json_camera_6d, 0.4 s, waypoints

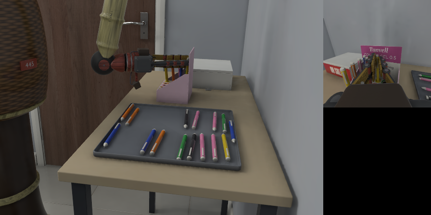R 78 -159 1081, 97 -4 23, 23 34 -91, 9. Base. Camera 347, 2 -94 -34
{"arm": {"position": [0.078, -0.159, 1.081], "rotation": [0.042, -0.940, -0.340, 0.227, 0.340, -0.912], "gripper": 0.009}, "base": [0.000, 0.000, 0.000]}

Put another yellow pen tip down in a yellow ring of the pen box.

{"arm": {"position": [0.078, -0.159, 1.081], "rotation": [0.041, -0.940, -0.340, 0.227, 0.340, -0.912], "gripper": 0.024}, "base": [0.000, 0.000, 0.000]}
